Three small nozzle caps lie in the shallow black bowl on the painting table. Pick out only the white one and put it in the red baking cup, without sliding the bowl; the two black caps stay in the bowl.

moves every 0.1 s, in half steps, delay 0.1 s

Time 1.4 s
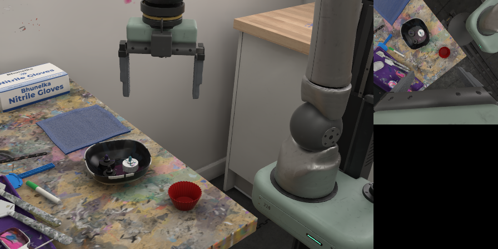C530 R491581414499600501600501502110e573523453

hold
R498506506502496502500
R495514514508490505500
R492522524514482507500
R490530527515476509500
R488534531517472513500
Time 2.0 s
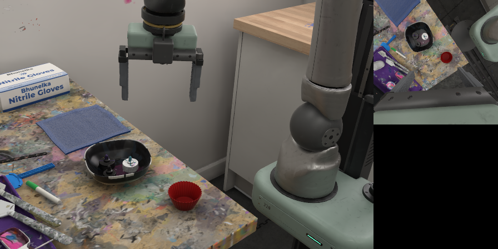C530 R490585418495600507599504512110e573523454

R488536533519470513493
R488536533519470513500
R486536533519472513487
R488536533519472513500
R488538531521472512490
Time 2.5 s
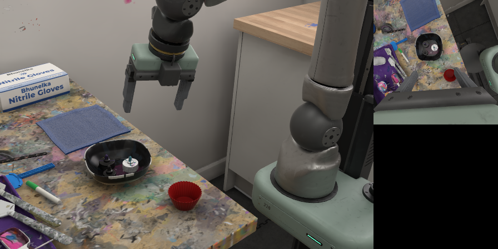C530 R486595427479595521591511540093e577523455

R488538529521472512500
R486538527519470513490
R488538527519470513500
R488538525519472513489
R488540523519472513500
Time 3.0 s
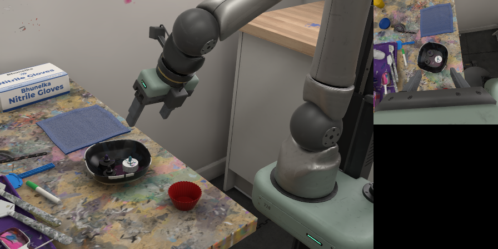C530 R482606435461587530575511565062e580523456

R488540525519472513490
R488540523519472513500
R489540519519470511500
R491538515517472511500
R493534514515476511500
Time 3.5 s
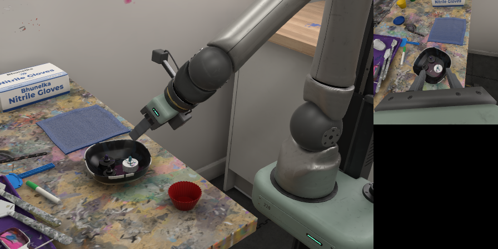C530 R479617441442575532553505585052e581523456

R495528512513482509500
R495520508510486507500
R498512504506492502500
hold
hold
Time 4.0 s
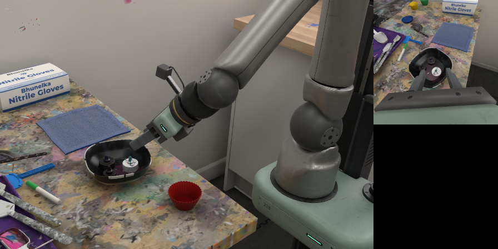C530 R478623443434569530541500591052e578523455

hold
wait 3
R488512505500500502488
R477526510500500502470
R473540512
R473546512500498500494
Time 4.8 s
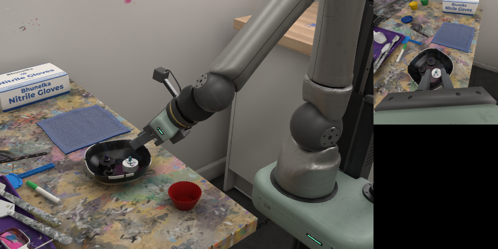C530 R476625444434569530541500591022e574523454

R477544510
R487536507
R494524504
R496514502
R498506500
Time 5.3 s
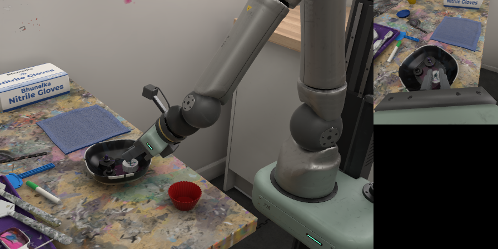C530 R471636447433569529540500592016e562524450

R500502500
hold
hold
R500500500500500500495
hold
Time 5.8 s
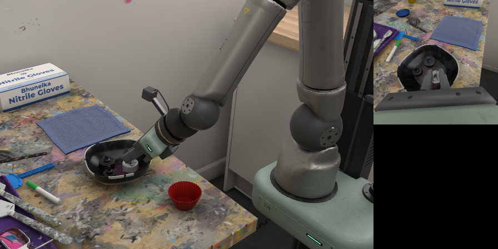C530 R471637447433569529540500592016e561524450

R500500500500500500497
hold
R500500500500500500497
hold
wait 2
R500478498
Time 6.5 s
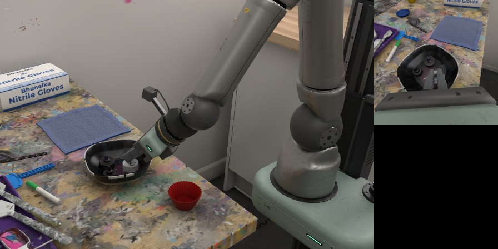C530 R471637447433569529540500592007e561524450

R500456498
R504438496498502500500
R511430491
R532436472500502500500
R553454454500504500500
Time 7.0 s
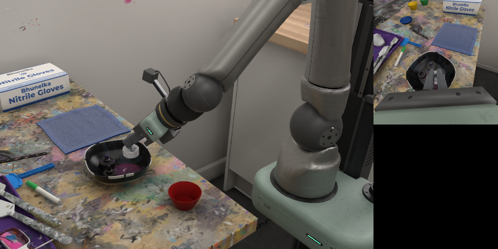C530 R472624446434569529541501591007e573523454

R566476440500504500500
R573492437500504500500
R575502435500504500500
R575506437500504498500
R566510442500504498500
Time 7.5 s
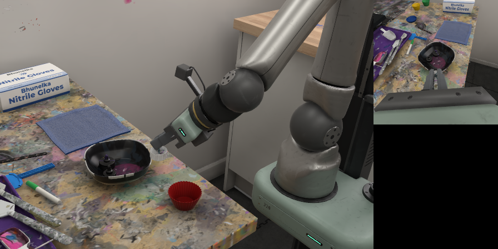C530 R490618430434569531544501590007e584523457

R556514450
R541518463500502500500
R528516476
R513510489
hold
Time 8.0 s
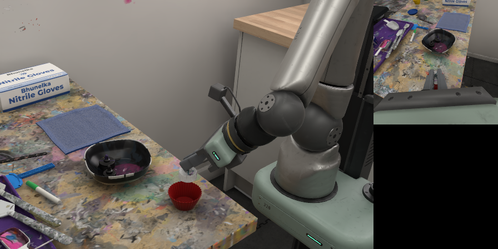C530 R503621418435569533546501589007e582523455

hold
R500500500
hold
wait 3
R494514500
R490530499
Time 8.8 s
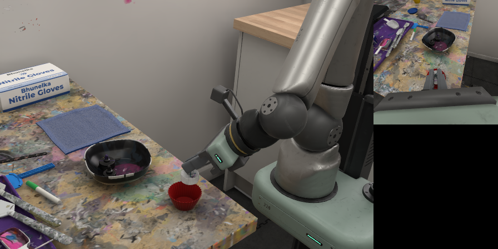C530 R504622418435569533546501589007e582523454

R490544499
R494550500502498500500
R496546500
R498538500
R500526500
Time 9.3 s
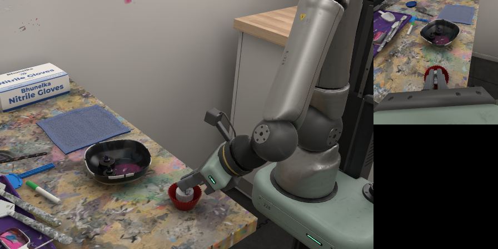C530 R502634418435569533545500589007e572523447

R500516500
hold
hold
hold
R500500500500500500513
hold
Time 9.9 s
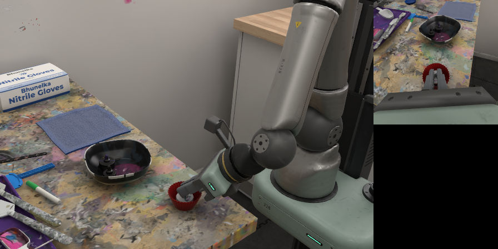C530 R502637418435569533545500589007e568524445

hold
hold
R500492500
R500478498
R504460498500500500506
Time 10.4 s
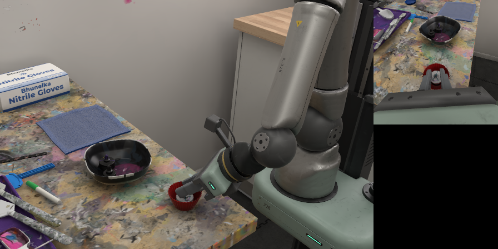C530 R502635418435569533545500589020e569524445

R508446497
R517440491500500500525
R523438488
R529442486500500500519
R533450484
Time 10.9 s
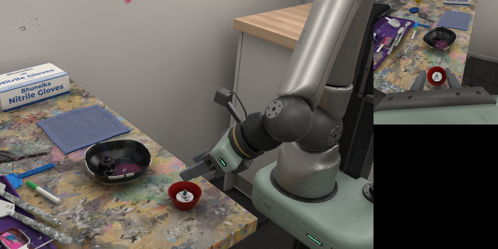C530 R506620416435569533545500589064e581523454

R529460484500502500512
R525470486
R519482489
hold
hold
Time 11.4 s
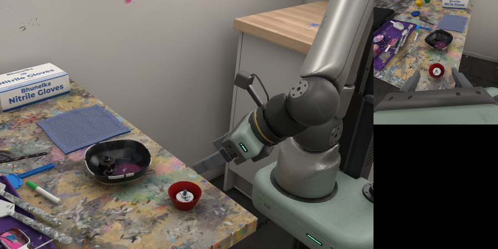C530 R513612412435569533546500589080e589523459

R500500500
hold
hold
hold
hold
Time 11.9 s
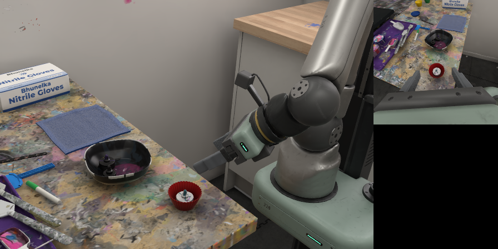C530 R513612412436569533546500589080e589523459

hold
hold
hold
hold
hold
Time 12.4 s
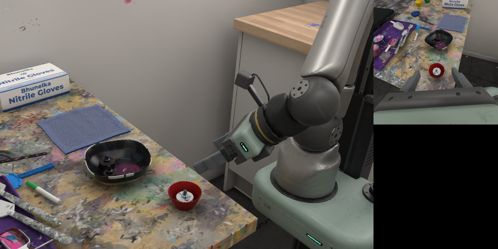C530 R513612412436569533546500589080e589523459

done
